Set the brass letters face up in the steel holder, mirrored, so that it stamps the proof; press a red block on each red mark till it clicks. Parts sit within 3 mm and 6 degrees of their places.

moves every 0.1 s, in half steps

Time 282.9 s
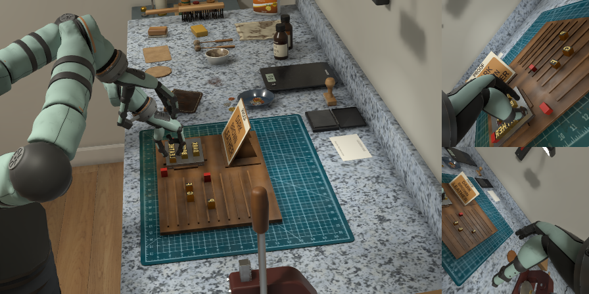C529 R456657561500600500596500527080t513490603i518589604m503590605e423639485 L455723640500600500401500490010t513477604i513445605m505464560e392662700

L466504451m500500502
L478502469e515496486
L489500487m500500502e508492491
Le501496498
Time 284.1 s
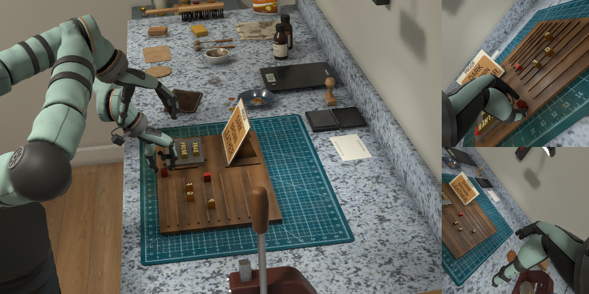C529 R456657561500600500596500527080t513490603i518589604m503590605e423639485 L451729633500600500401500486013t513478604i513443605m505464562e397663695

L497504501
hold
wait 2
Lt500496500i500503500
hold
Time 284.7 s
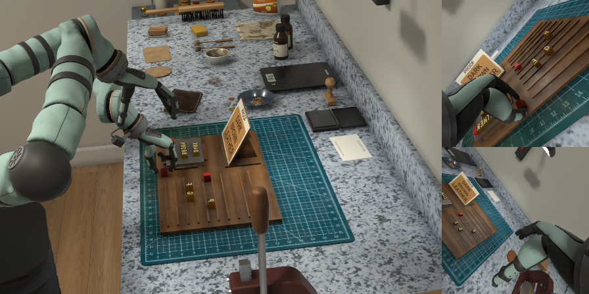C529 R456657561500600500596500527080t513490603i518589604m503590605e423639485 L451729633500600500401500486012t513478604i513443605m505464562e397664695

hold
Lt500497500i500503500
Li500503500
Lt500497500i500503500
Li500504500
Lt500499500i500502500
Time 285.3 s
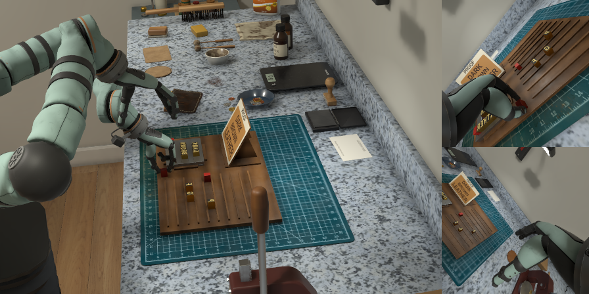C529 R456657561500600500596500527080t513490603i518589604m503590605e423639485 L451729633500600500401500486005t513474604i513447605m505464562e397664695

Lt501494498i501507498m500500498
Lt501489496i502511496m500500497
L497490501t501488496i502511496
L497474501t501487496i502512496m500500497
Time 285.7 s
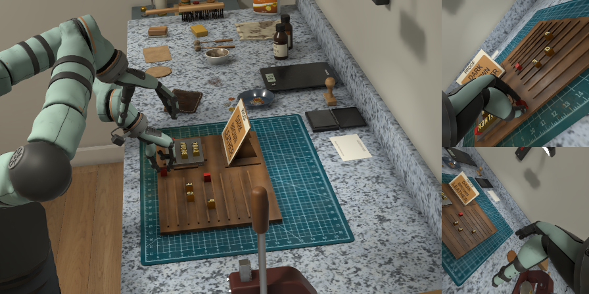C529 R456657561500600500596500527080t513490603i518589604m503590605e423639485 L451728634500600500401500486004t513472604i514449605m505464560e396664695

L500464504502500501500m500500497
L502462513500500504500
L509470533500502509500i501512496m500500497
L518482558498504512500
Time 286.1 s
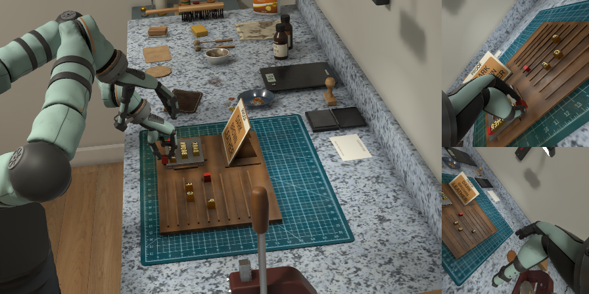C529 R456657561500600500596500527080t513490603i518589604m503590605e423639485 L453722639495600500401495487003t513472604i514449605m505464556e394659697

L525492578497504514500
L529496590498504515500m500500498
L528500592498502515500
L526500584498502515500
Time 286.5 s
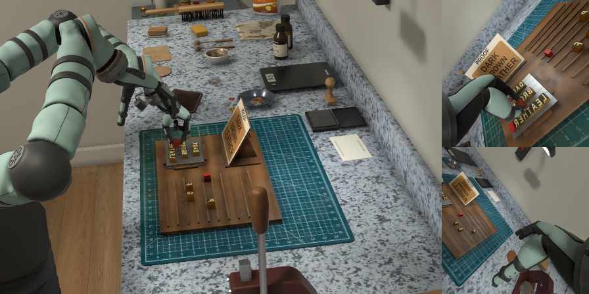C529 R456657561500600500596500527080t513490603i518589604m503590605e423639485 L459722658483598498402483489003t513472604i513449605m505464554e387660703

L520500566499504511500m500499499
L514500545500502504500
L506500526
hold
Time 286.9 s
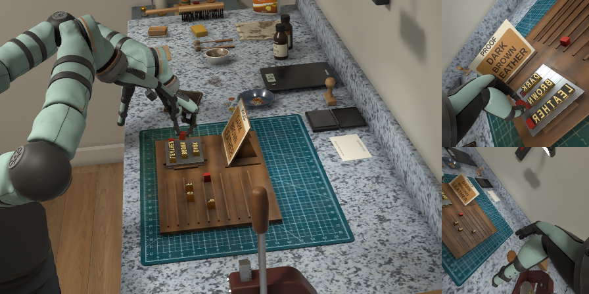C529 R456657561500600500596500527080t513490603i518589604m503590605e423639485 L462722667479598497403479491004t513472604i513449605m505463553e386662704

hold
hold
L498510496505500496500
L496520495507498492500
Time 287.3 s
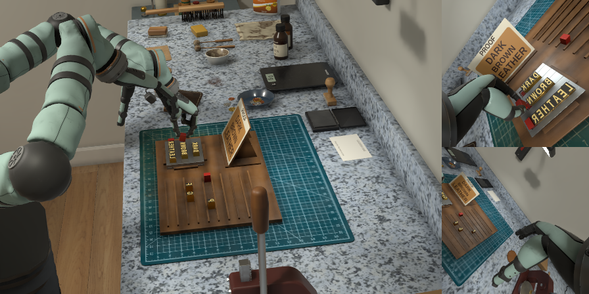C529 R456657561500600500596500527080t513490603i518589604m503590605e423639485 L462724666481598500402481490004t513472604i513449605m505463553e386662705

L497514494
L498504495
L499502497
L498502499
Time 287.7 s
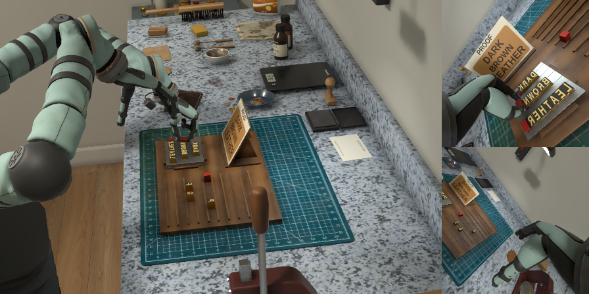C529 R456657561500600500596500527080t513490603i518589604m503590605e423639485 L462726665482598500402483489004t513472604i513448605m505463553e386663704

L498502499
L498502499
L500500500
L502500501499502497500
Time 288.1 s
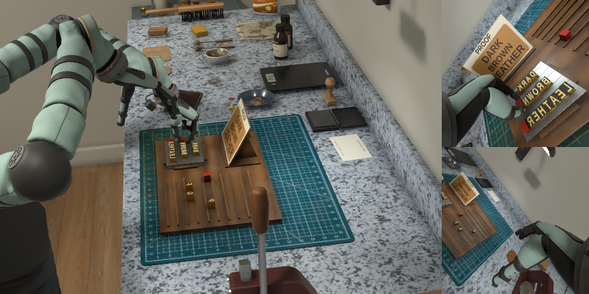C529 R456657561500600500596500527080t513490603i518589604m503590605e423639485 L462727666483598500402483489004t513472604i513449605m505463553e386664704

L498500499501502489500
L494502499502500480500
L492504502503498474500
L490506501502500471500
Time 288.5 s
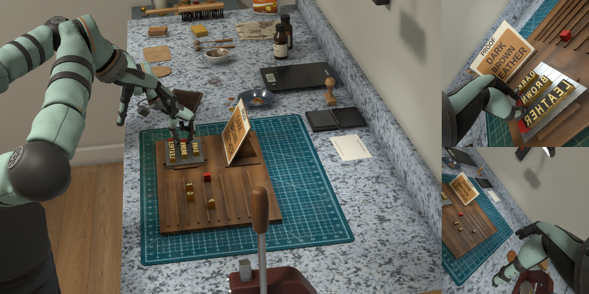C529 R455657561500600500596500527080t513490603i518589604m503590605e423639485 L462728666498600502401498489004t513473604i513449605m505463553e383666707

L494502499502500480500
hold
L498500499
hold
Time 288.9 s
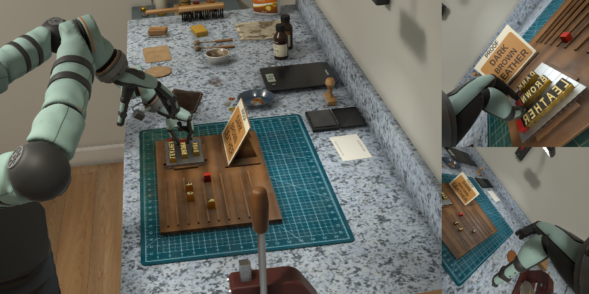C529 R456657561500600500596500527080t513490603i518589604m503590605e423639485 L462728666504600503401504489004t513472604i513449605m505463553e381667709

Lt501491497i501509497m500500499
Lt500497499i500503499m500500499
Lt500501500i500499500m500500501
Lt500501500i500499500m500500501
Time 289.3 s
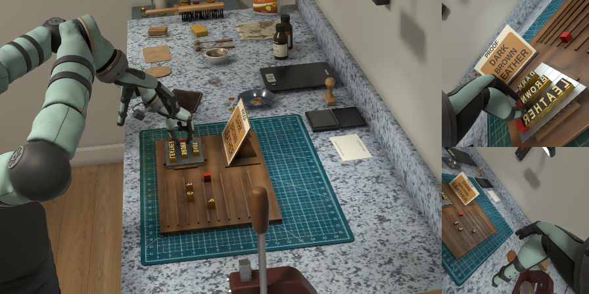C529 R456657561500600500596500527080t513490603i518589604m503590605e423639485 L462728666504600503401504489006t513474604i513448605m505463553e381667709

Lt500502500i500498500
hold
hold
L497488501
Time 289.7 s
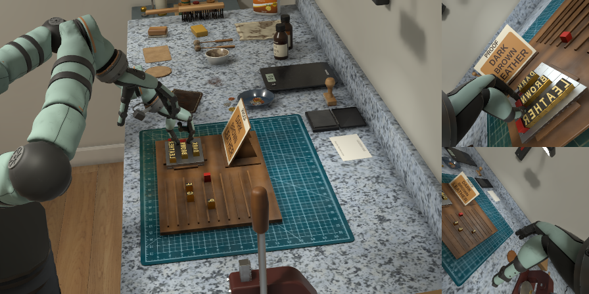C529 R456657561500600500596500527080t513490603i518589604m503590605e423639485 L462728666503600503401504489007t513474604i513446605m505463554e381667709

L497476498
L501470489
L507472479t500501500i500499500m500501504
L516482456499502502500m500500504
